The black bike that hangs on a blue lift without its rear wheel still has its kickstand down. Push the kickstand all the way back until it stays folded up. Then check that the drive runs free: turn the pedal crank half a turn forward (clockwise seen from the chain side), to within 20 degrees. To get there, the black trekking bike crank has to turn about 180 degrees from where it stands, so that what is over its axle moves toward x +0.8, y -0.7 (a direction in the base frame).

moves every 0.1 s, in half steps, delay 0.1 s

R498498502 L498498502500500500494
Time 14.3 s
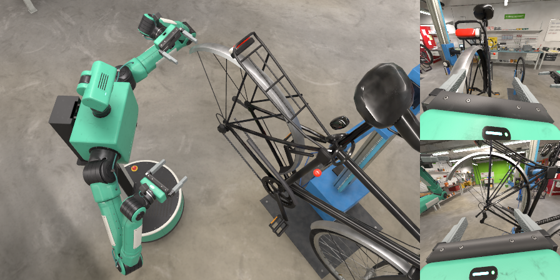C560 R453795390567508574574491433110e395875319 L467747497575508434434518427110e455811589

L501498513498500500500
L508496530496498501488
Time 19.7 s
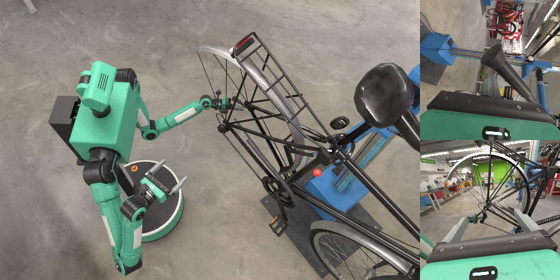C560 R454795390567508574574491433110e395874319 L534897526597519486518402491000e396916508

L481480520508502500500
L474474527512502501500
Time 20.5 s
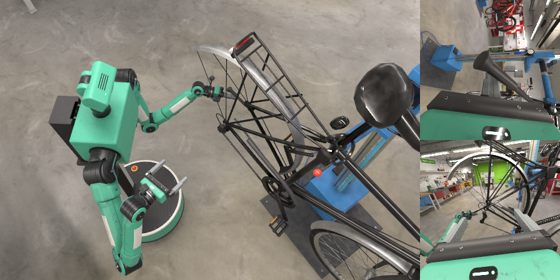C560 R453795389567508574574491433110e395875320 L521880538596524484518408466000e394918525

L462418533527508500500e523492579
L465414527527508500500e533486581
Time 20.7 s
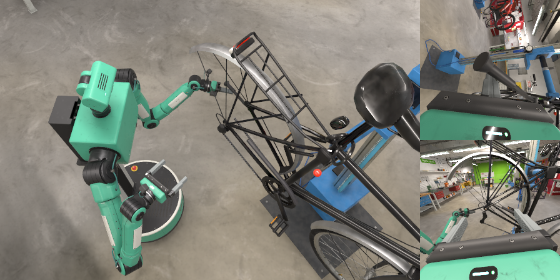C560 R453795389567508574574491433110e395875319 L517872542595526484517412456000e396917533

L469412522528508502500e542480577
L472408514529506500500e553472573
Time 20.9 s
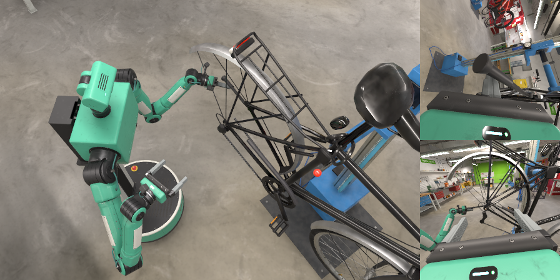C560 R454795389567508574574491433110e395875319 L514863544595529484516417447000e400915542

L477408509527506500500
L481408502527508500500
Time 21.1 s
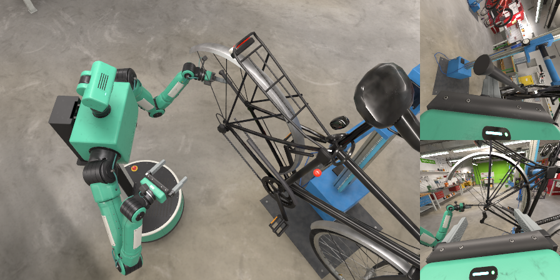C560 R453795390567508574574491433110e395875319 L511853544594530485515423438000e406912549

L484406497529508500500
L490406492529506500500
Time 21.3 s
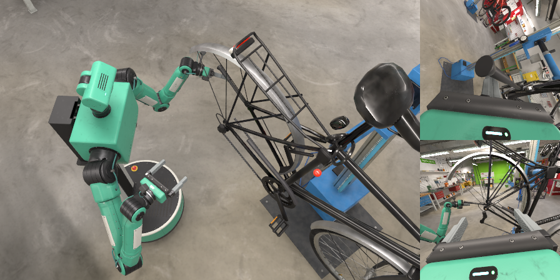C560 R453795389567508574574491433110e395875319 L509843544593533485513430429000e414907557

L495410487527506500500
L499422485522506501500
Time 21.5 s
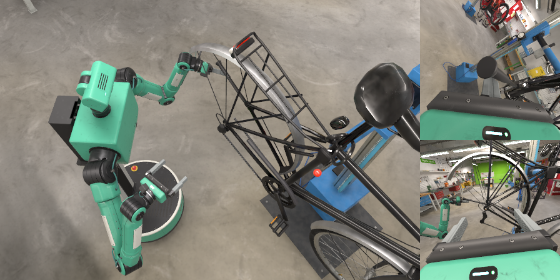C560 R453795389567508574574491433110e395875319 L508834542593534486511438422000e423900563

L501434486518504500500
L503446488515502499500e547444539
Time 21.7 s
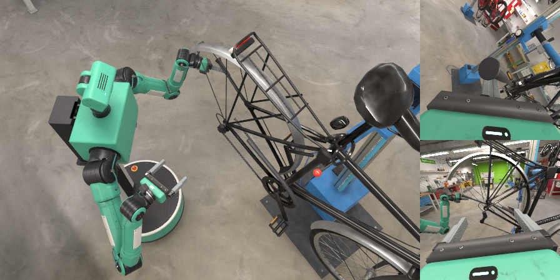C560 R453795389567508574574491433110e395875319 L508827540592536487510444418000e430894567

L505458489513502499500e528446549
L504468493508502500500e519452545
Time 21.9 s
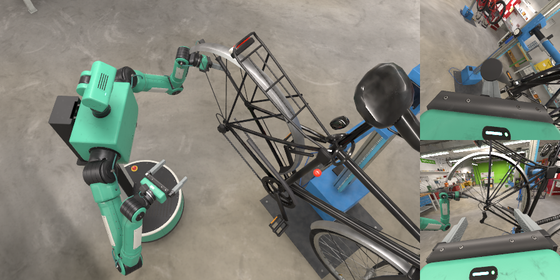C560 R453795389567508574574491433110e395875320 L508823538592536488509449415000e433888573

L503476495506502499500e515462534
L504484499e510478519
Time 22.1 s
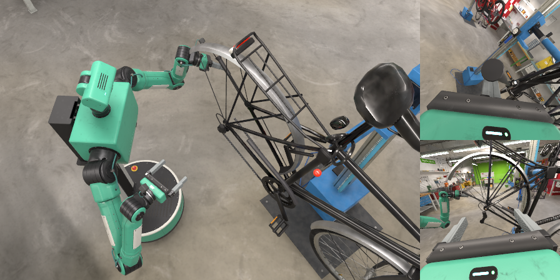C560 R453795389567508574574491433110e395875320 L508820537592537488508451413000e435884577

L503492503
hold
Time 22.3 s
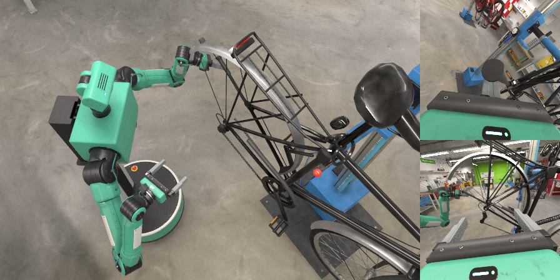C560 R453795389567508574574491433110e395875319 L508820537592537488508452413000e435883577

hold
R511510498498500500500 L500508510
R526526492494502499500 L498524516
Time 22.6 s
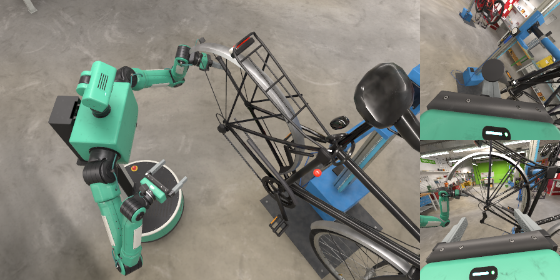C560 R454795389567508574574491433110e395875320 L508820537592537488508451413000e434884578

R544544485492502498500 L499546522
R556556480490504498500 L498562526500500500538
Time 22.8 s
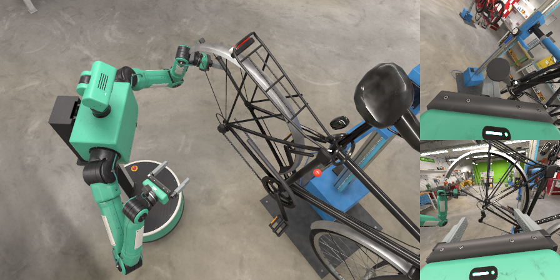C560 R458799388568509573573489433110e394879322 L508824539592537488508451413000e428887578

R563566475488504497500 L502570529
R565572473488504497500 L508572530500500500540
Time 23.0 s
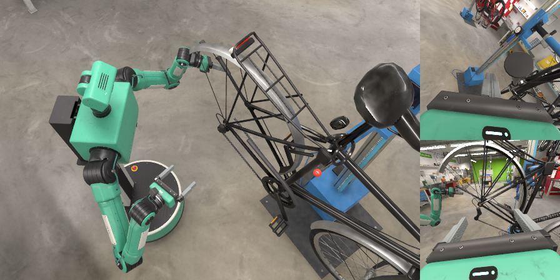C560 R465806386569511572572485433110e392883325 L509831542592537488508451413021e420893578

R565576473488504497500 L510572527500500500540
R565576475488506497500 L511568525500500500540
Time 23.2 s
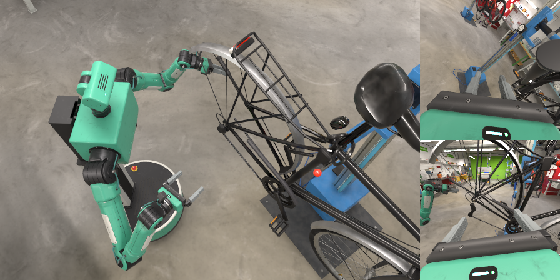C560 R472814382570514570572482433110e390887328 L510840545592537488508451413060e412897578

R564578477488506497500 L510552521500500500539
R562580477488504497500 L507534514
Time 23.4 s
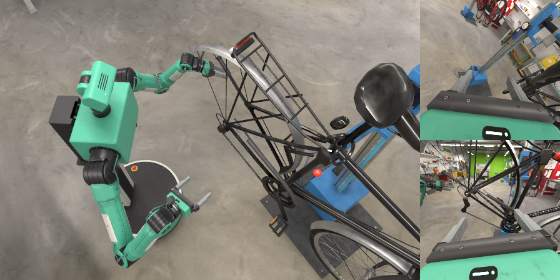C560 R479823380571516568570478432110e389890331 L511847548592537488508451413100e406900577

R561580477488504497500 L503516507
R560580478488504497500e498524526
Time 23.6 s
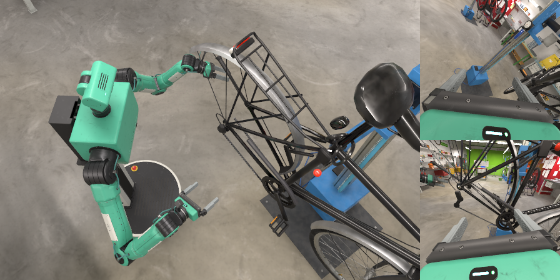C560 R486832377572518567569474433110e388892333 L512850549592537488508451413110e404900576

R558580480488506497500
R558582480486506497500
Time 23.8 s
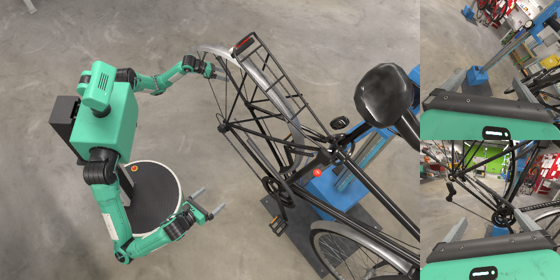C560 R493841375573521565568470433110e388895336 L512850549592537488508451413110e404900576

R558584480486504497500
R555582482488504497500
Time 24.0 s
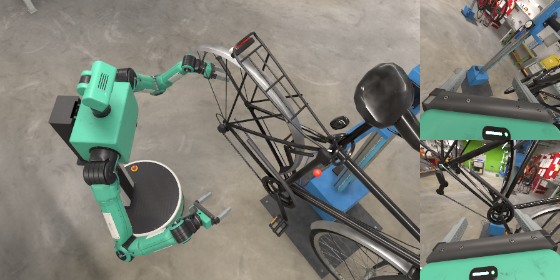C560 R500851373574523563567466433110e388896338 L512850549592537488508451413110e404900576

R555584482488506497500
R555584482488506497500e515516526
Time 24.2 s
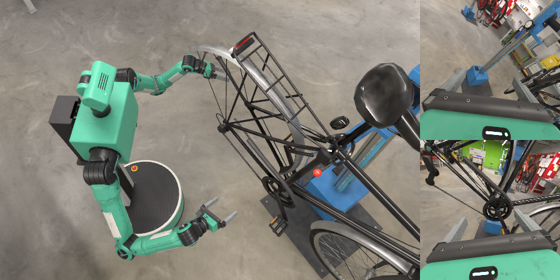C560 R506860371575525561565463434110e388898340 L512850549592537488508451413110e404900576

R555584483486506497500e518516529
R554584485486506497500
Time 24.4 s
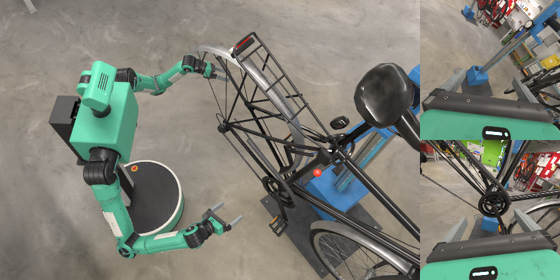C560 R512870369577527558564459435110e390900343 L512850549592537488508451413110e404900576

R554584485486504497500
R555584483486504497500
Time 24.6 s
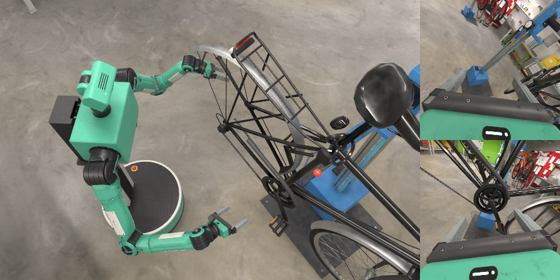C560 R518879367578529555562455436110e392900345 L512850549592537488508451413110e404900576

R555586483486506497500
R554586485486506497500e530508531
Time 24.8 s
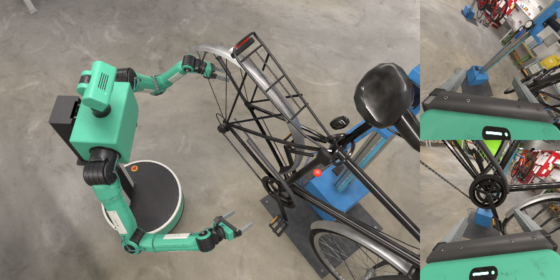C560 R525889365579531553561451438110e395901347 L512850549592537488508451413110e404900576

R554584487484506497500e536508533
R554584489482508496500
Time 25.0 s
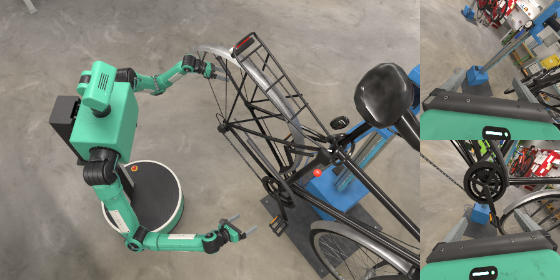C560 R531899364580533550559447440110e399902351 L512850549592537488508451413110e404900576

R556584488482508496500
R558582488481508494500
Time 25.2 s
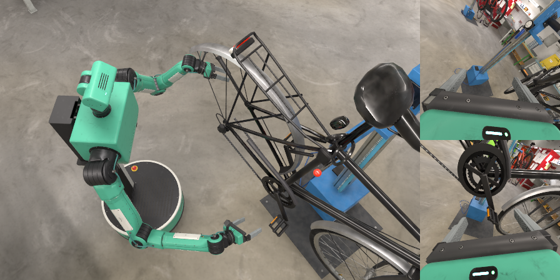C560 R537909363582535546557442442110e403902354 L512850549592537488508451413110e405900576

R559578493479508493500
R557568494477508495500
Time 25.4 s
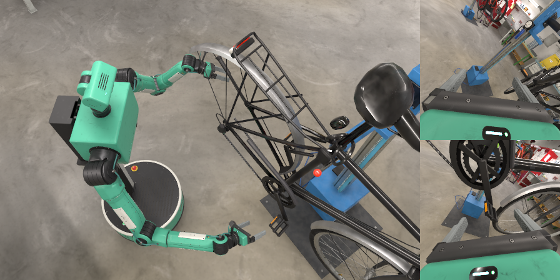C560 R543918361584536541554436445110e408902357 L512850549592537488508451413110e405900576

R544546497480508496500
R529526498486506497500
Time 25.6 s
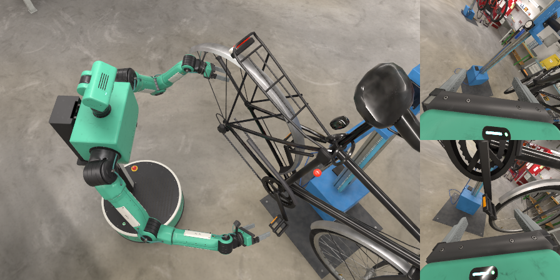C560 R549926361585538536552431450110e413901360 L512850549592537488508451413110e404900576

R513510499492504498500
R502500498
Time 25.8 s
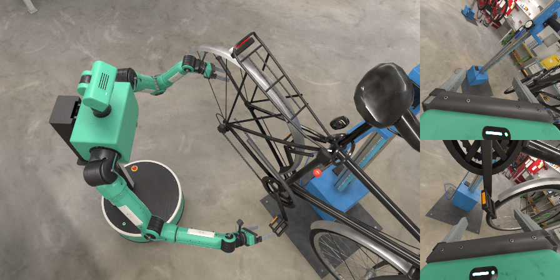C560 R552928361586538533550428452110e414900361 L512850549592537488508451413110e404900576

hold
hold
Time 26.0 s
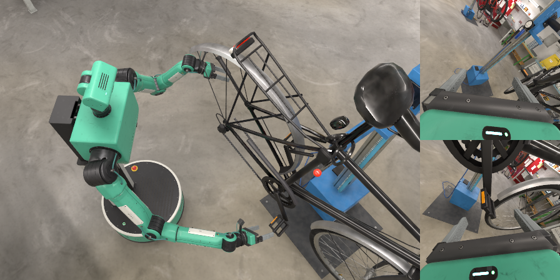C560 R552928361587538532550428452110e414900361 L512850549592537488508451413110e404900576

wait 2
R498496500 L498498498
R496494499
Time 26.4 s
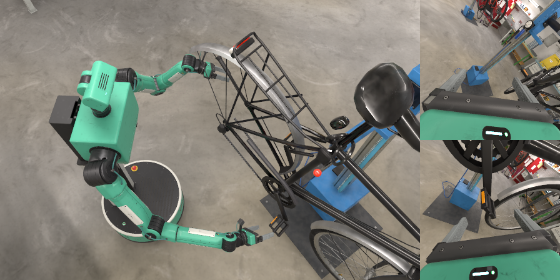C560 R552928361587538532550428452110e414900361 L512850549592537488508451413110e405900576

L497498497
hold
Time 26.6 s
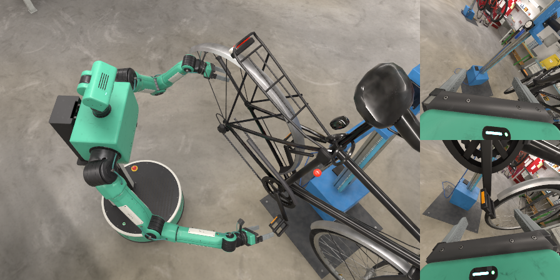C560 R552928361587538532550428452110e414900361 L512850549592537488508451413110e405900576

L498498500
hold
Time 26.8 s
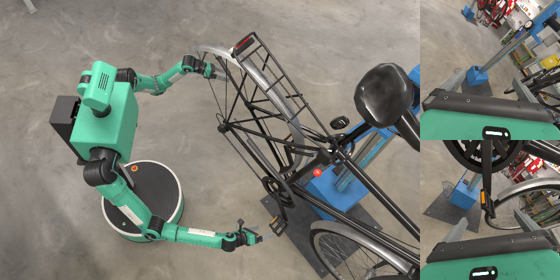C560 R552928361587538532550428452110e414900361 L512850549592537488508451413110e405901576

R506502501
R517508506e525492518
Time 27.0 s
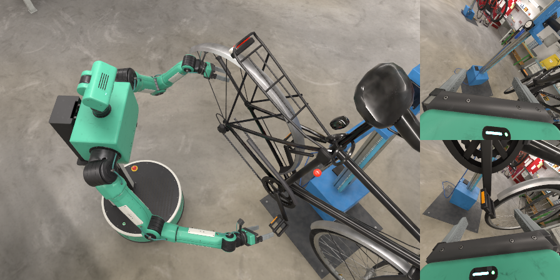C560 R553928361587538532550428452110e415900361 L512850549592537488508451413110e405900576

R530514513500500500480e539488525
R543518520e555478531
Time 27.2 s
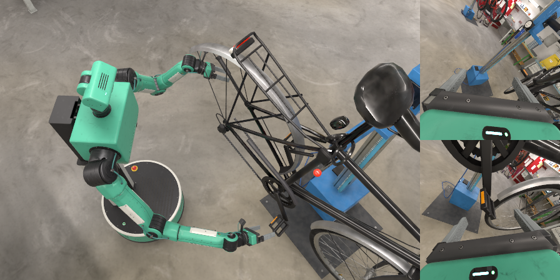C560 R556930362587538532550428452107e419899364 L512850549592537488508451413110e405900576

R551524521500500500467
R553524522
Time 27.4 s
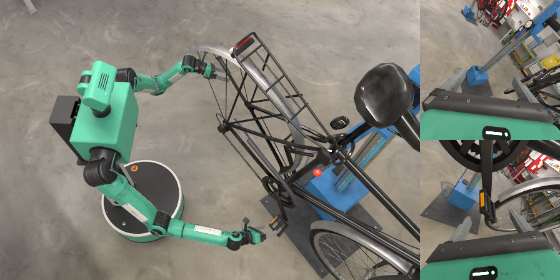C560 R562933364587538532550428452074e425896367 L512850549592537488508451413110e405900576

R545520518500502502492
R536512514
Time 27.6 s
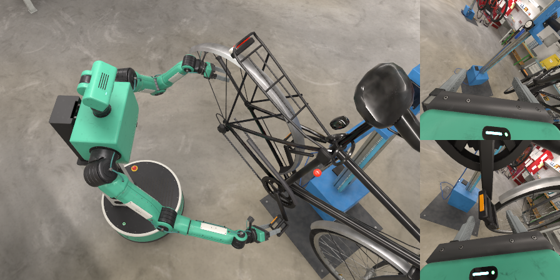C560 R567936367587538532550428452066e432892370 L512850549592537488508451413110e405900576

R521506509
hold
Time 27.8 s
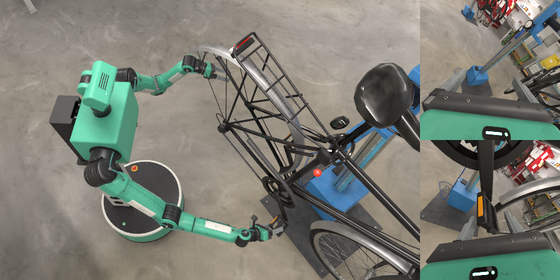C560 R570937368587539532550428452066e436889372 L512850549592537488508451413110e404900576

R498498500
hold
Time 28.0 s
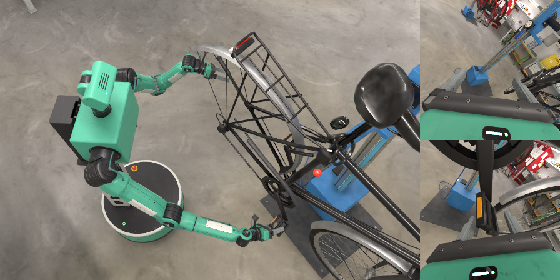C560 R570937368587539532550428452066e437888372 L512850549592537488508451413110e404900576

R498498502500500500460
R498498502500500500460
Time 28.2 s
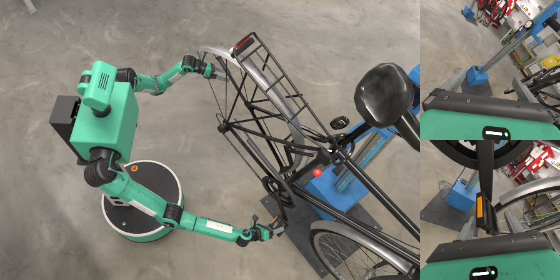C560 R570937368586539532550428452056e437888372 L512850549592537488508451413110e404900576

R498496500500500498460
R496496499500500498466
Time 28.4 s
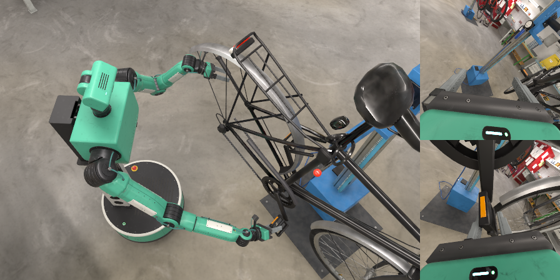C560 R570937368587539532550428452020e437888372 L512850549592537488508451413110e404900576

R496496499500500500500
hold
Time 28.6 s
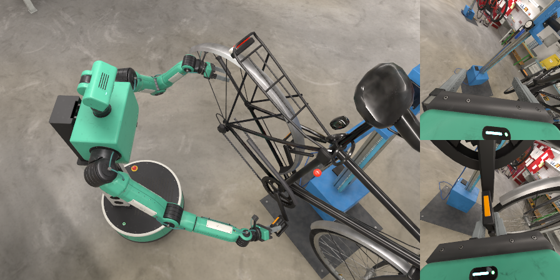C560 R570937368586539532550428452020e437888372 L512850549592537488508451413110e404900576

R493500505
R483508513
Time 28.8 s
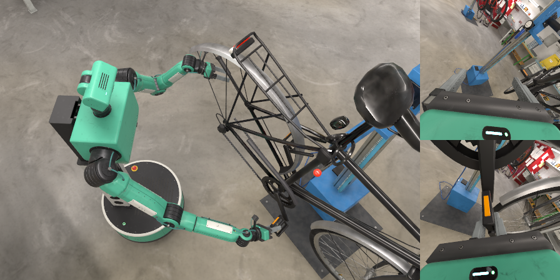C560 R570937368586539532550428452020e437889372 L512850549592537488508451413110e404900576

R470518526
R456524540502500500500
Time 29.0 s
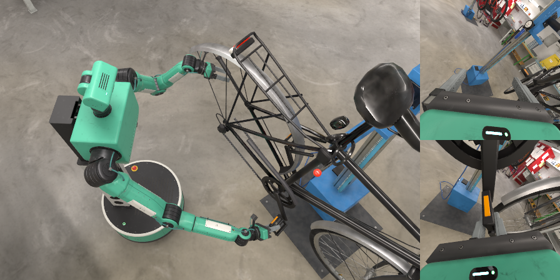C560 R567940371586539532550428452020e433892373 L512850549592537488508451413110e404900576

R448522550
R440518558502500500500e436552519
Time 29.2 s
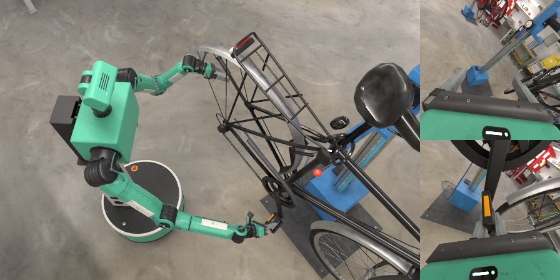C560 R562943376586539532551429452020e426898374 L512850549592537488508451413110e404900576

R437508562502500500500e432548520
R435498563502500500500e432542520
